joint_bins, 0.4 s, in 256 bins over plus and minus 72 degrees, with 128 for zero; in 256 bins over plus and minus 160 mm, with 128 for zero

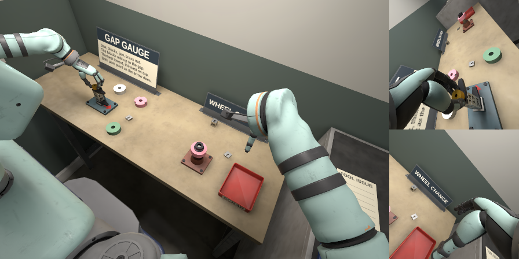R joints 80 90 -47 121 -129 94 -154, 485 -280 1094, 0 0 -100, 100 0 0, 81, tips 13 -10 103, 18 89 104, 3 90 105. L joints 31 95 -30 100 139 -63 -34, 457 395 934, 0 1 -100, -55 83 1, 17, tips 14 -27 104, 18 -55 105, 4 -56 105. Torso joints 221. Base. Camera 111 -298 1507, 55 30 -78, 56 -83 8

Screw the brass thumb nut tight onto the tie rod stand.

128 128 128 128 128 128 128 255 128 128 128 128 128 128 128 128 128 141 115 126 113 143 90 111 6 127 130 128 128 126 129 128 127 128 128 128 128 128
